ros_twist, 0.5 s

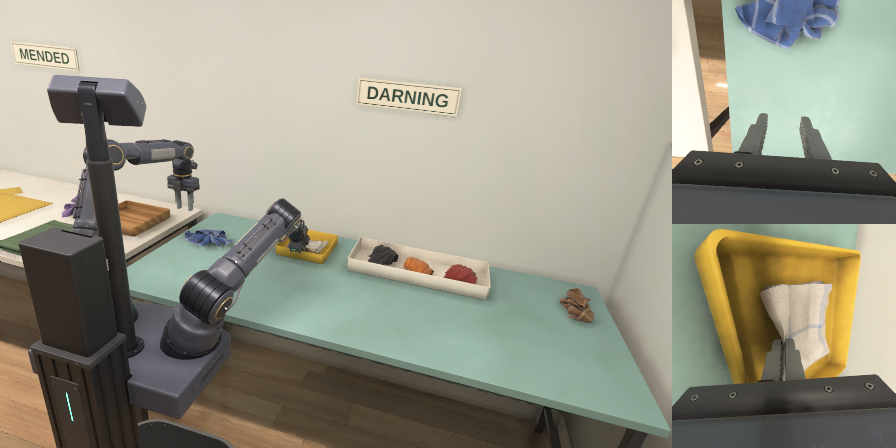R 774 -222 33, 67 0 -74, 74 0 67, 4. L 559 201 221, 0 0 -100, 0 -100 0, 40. Base. Camera -784 -754 861, 89 23 -40, 28 -96 8

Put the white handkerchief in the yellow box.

right_twist: {linear: {x: 0.001, y: -0.001, z: -0.002}, angular: {x: 0.00, y: 0.00, z: 0.00}}
right_gripper: {position: 0.005}
left_twist: {linear: {x: 0.000, y: 0.000, z: 0.000}, angular: {x: 0.00, y: 0.00, z: 0.00}}
left_gripper: {position: 0.040}
cmd_vel: {linear: {x: 0.000, y: 0.000}, angular: {z: 0.000}}
